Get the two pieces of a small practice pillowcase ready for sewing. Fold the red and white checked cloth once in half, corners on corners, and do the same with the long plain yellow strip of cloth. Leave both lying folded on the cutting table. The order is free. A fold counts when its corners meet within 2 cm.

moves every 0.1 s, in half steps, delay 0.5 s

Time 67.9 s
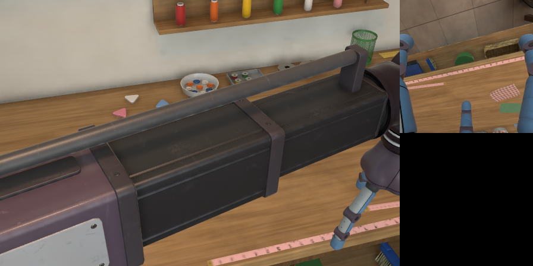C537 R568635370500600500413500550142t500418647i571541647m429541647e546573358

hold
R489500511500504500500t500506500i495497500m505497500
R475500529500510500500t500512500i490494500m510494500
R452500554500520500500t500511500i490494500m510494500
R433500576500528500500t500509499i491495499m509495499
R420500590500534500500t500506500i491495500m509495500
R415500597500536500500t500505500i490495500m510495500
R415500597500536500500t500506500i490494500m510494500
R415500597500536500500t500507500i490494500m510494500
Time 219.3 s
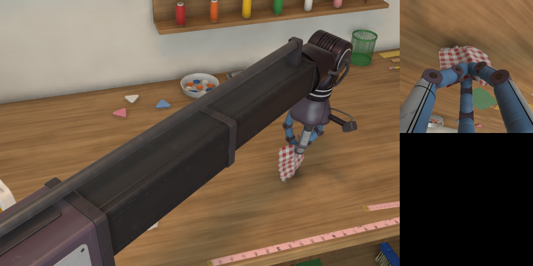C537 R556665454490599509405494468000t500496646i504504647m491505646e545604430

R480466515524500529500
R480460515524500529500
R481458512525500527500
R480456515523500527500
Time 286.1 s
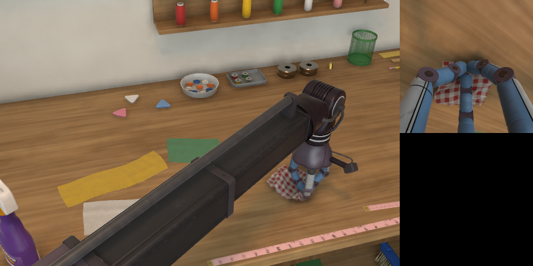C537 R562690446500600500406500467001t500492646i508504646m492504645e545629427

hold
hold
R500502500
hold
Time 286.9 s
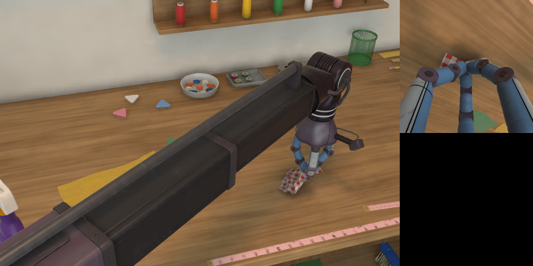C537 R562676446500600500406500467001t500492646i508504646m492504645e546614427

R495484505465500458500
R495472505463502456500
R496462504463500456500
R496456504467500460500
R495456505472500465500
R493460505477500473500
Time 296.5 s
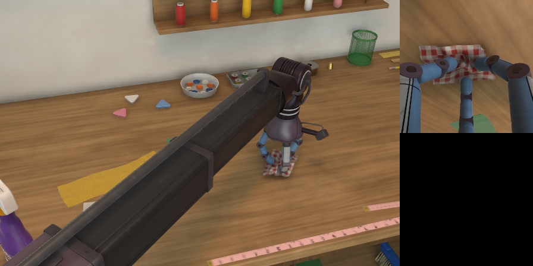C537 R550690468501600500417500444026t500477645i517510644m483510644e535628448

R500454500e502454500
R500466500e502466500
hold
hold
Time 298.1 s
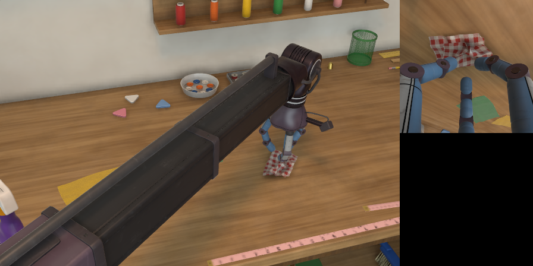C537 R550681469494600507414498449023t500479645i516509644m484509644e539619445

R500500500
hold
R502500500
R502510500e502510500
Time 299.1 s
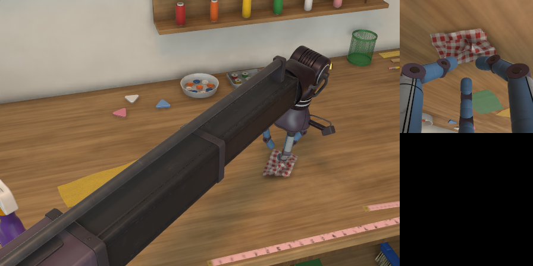C537 R550680470489599512412496453030t500477647i520512646m480511646e541620442

hold
Ri501500501
hold
hold
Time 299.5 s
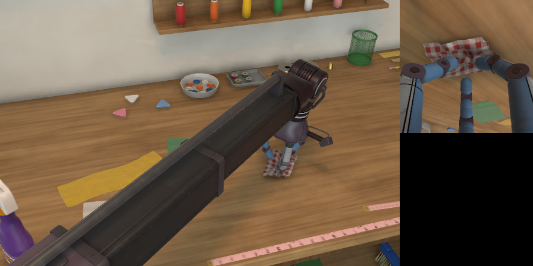C537 R550689470489599512412496453030t500477647i520512646m480511646e541628442

R500500504t500494500i506503501m495503501
R501500506t500489500i513507501m491506501
R501500506t500488500i516509501m490506500
R501500506i516509501m493504500
R501500506i514508501
R503502506i513506502
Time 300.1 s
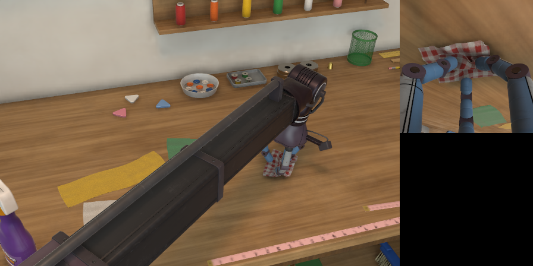C537 R550691470489599512412496453030t500477647i519511646m480511646e541630442

R503502506i511506502
R503502506
R501502506i510504503
R501502506
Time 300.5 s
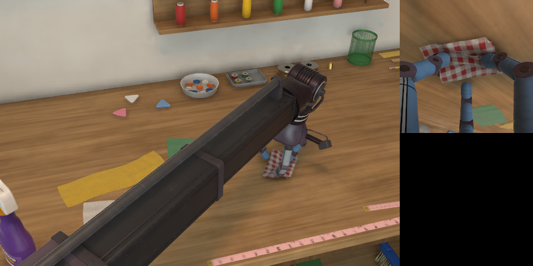C537 R550691471489599512412496453052t500465647i528516645m471517647e542630444

hold
Ri509502504
Ri508501504
R502502502
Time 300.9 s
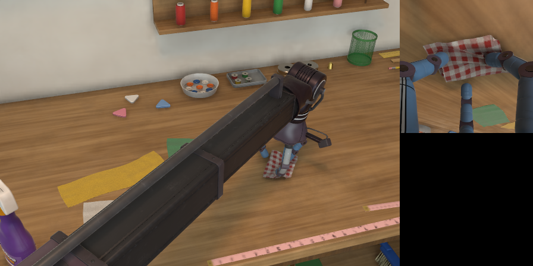C537 R550691472489599512412496453057t500464647i532520645m469518647e542630445

Ri508501504
R502500504i508500504
R500492504e499488492
R500476504e499474492
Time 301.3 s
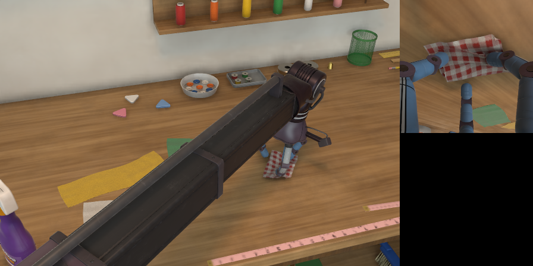C537 R550691472489599511412495453057t500464647i532520646m469518647e542630446

R500460502i507499503e501460492
R500450498i500499500e501452494
R500456498i494498498e502458496
Ri493499497
Ri495499498
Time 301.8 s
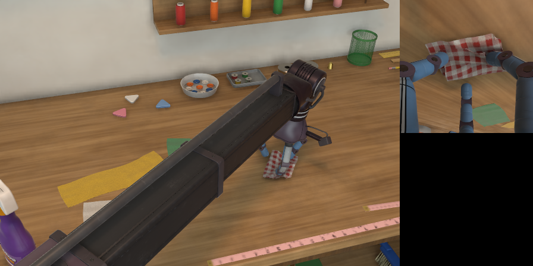C537 R550690473489599511412495453058t500464647i534520648m469518647e542630446

R500500502
hold
hold
hold
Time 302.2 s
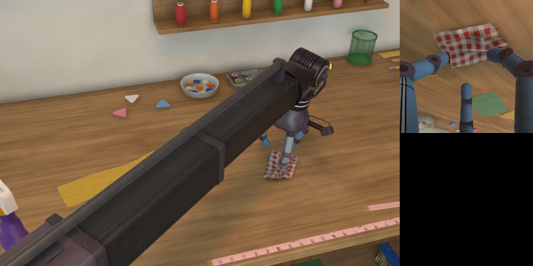C537 R550682472489599512412496453058t500464647i535518648m469518647e542622445

R500500496494500499500t500503500i497499500m502499500
R497502492485500496500t500508500i492496500m507496500
R495504489477498495500t500512500i489494500m510494500
R494502487471498491500t500512500i489494500m511494500
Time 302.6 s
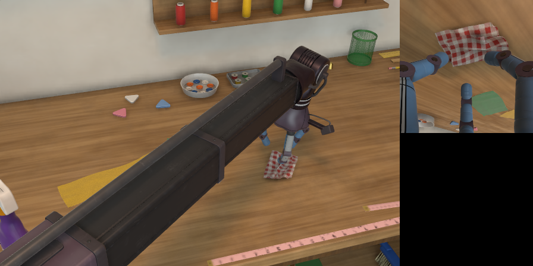C537 R550682473489599512412496453056t500464647i532518647m469518647e542621445

R494500485467498490500t500508497i490494496m510494496
R494496483465500490500t500502500i498499500m501499500
R494492483465500490500t500504499i495497498m504497498
R492488485467498490500t500513495i484491492m516491492
R492486487471498491500t500501500i499499500m501500500
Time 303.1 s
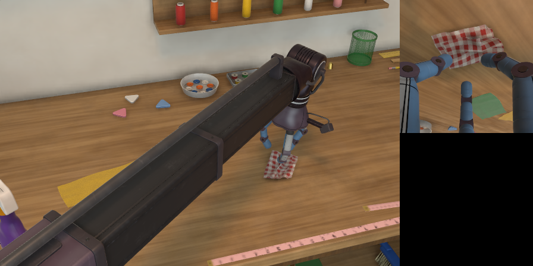C537 R550682471490599505412494453042t500472647i525515647m475515647e541621448

R497488490477498495500t500506498i492495497m508496497
R499492494488500497500t500493503i509505505m491505505
hold
hold
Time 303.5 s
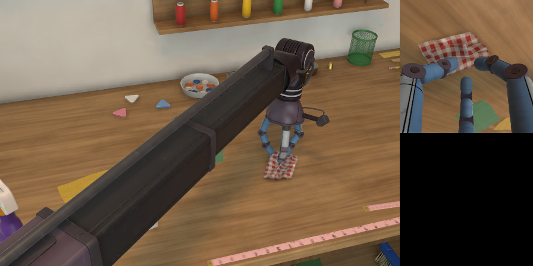C537 R549682467496598483412489455025t500479646i518510646m482510645e537621457

Rt500498501i503502501
hold
hold
R500510500e500510502
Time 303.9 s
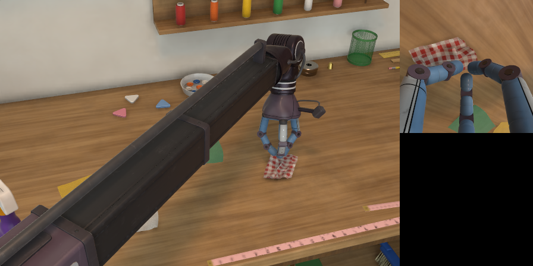C537 R548679465500595468412485456010t500486644i510506643m490506643e534621464

R500526500e500528502
R500544500e500542500
R500554500e500550500
R500552500e500552502
R500540500e500540502
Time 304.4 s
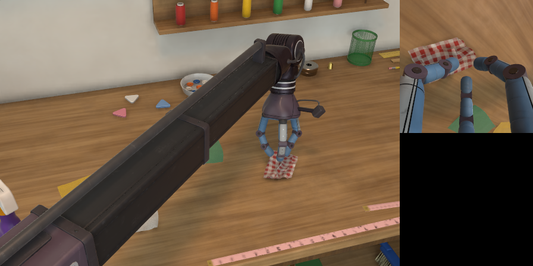C537 R548679465500595468412485456025t500480646i518510647m482510646e534621464

Re500522502
hold
hold
R500502500t500496501i502501500m497501501
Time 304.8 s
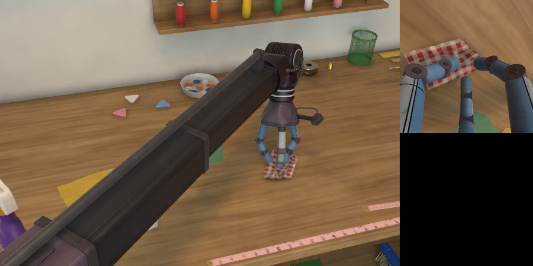C537 R548686465500595468412485456025t500480646i518510647m482510646e534628464

R502502498498500502500t500494501i503502500m495501501
R504500498t500493501m494502501
R506500497t500492502i502501500m493503502
R506500499498500500500t500491502i502501500m492504502
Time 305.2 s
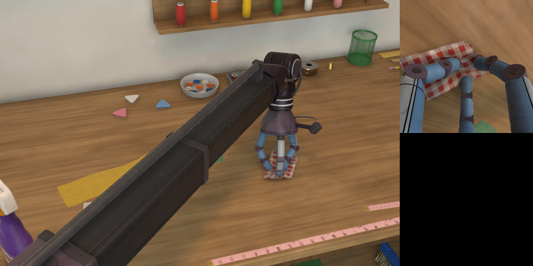C537 R548691465501595468411486456023t500481646i518510647m483510646e534633464

R504500500t500490502i503502500m491504502
R504502500t500490502m491504502
R506502499t500489502i503502500m490505502
R506500499498500502500t500489503m490505502
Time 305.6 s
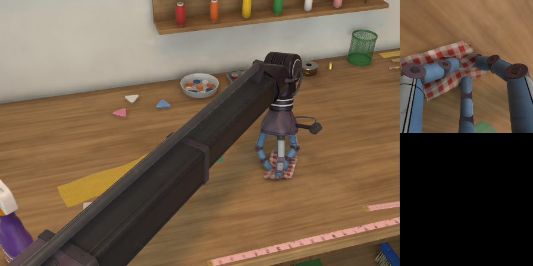C537 R548691465500595468412485456027t500480645i520511647m482510645e535633464

R506500499t500488503i503501500m488506502
R506502499t500488503i502501500m489506502
R506502499m489505502
Rt500488503
